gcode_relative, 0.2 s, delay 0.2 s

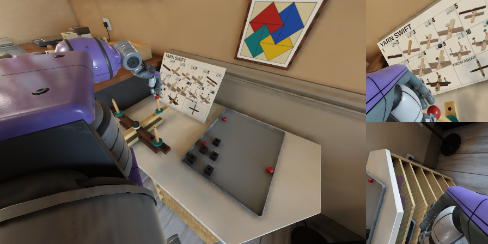R 171 -53 12, 23 96 -15, 70 -27 -66, 4, tips 15 37 125, 21 56 125, 4 56 125, -12 57 122. L 284 620 184, 0 0 -100, -72 -69 0, 15, tips 15 -32 124, 24 -62 125, 6 -62 125, -10 -40 66. Base. Head 63 44. Camera 150 73 516, 33 64 -70, 89 -46 0

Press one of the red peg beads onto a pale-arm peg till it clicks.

T1 G91 G1 X0.0 Y0.0 Z0.0 A0.0 B0.0 C0.0 S3.9
T2 G91 G1 X0.0 Y0.0 Z0.0 A0.0 B0.0 C0.0 S6.2
T2 M100 (thumb) -0.1 6.5 2.5
T2 M100 (index) 0.1 -1.5 1.2
T2 M100 (middle) 0.0 -0.5 1.2
T2 M100 (ring) 0.0 0.0 0.8
